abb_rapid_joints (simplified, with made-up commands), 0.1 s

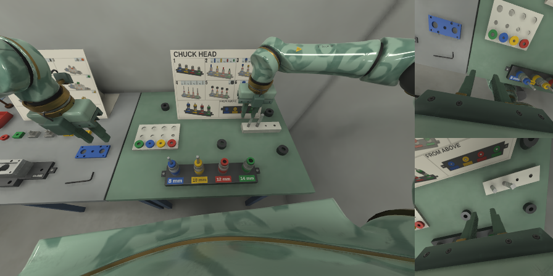R joints 99 44 -103 103 -117 94 -142, 469 -211 147, 0 1 -100, -14 -99 -1, 28. L joints 85 65 -73 126 133 -122 100, 372 275 217, 0 0 -100, -6 -100 0, 37. Torso joints 380. Base. Camera 121 -9 544, 54 -7 -84, -12 -99 0
T_ROB_R: MoveAbsJ [99.1,44.0,-103.5,102.8,-117.2,93.8,-141.9], v10, fine, tool0;
T_ROB_R: g_MoveTo 28.1;
T_ROB_L: MoveAbsJ [85.1,64.6,-73.4,126.5,133.4,-122.1,99.9], v10, fine, tool0;
T_ROB_L: g_MoveTo 37.1;
Set_torso [380.2];
Set_base [0.0,0.0,0.0];

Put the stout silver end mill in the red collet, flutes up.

T_ROB_R: MoveAbsJ [98.0,44.9,-104.9,96.5,-116.7,91.6,-149.8], v300, fine, tool0;
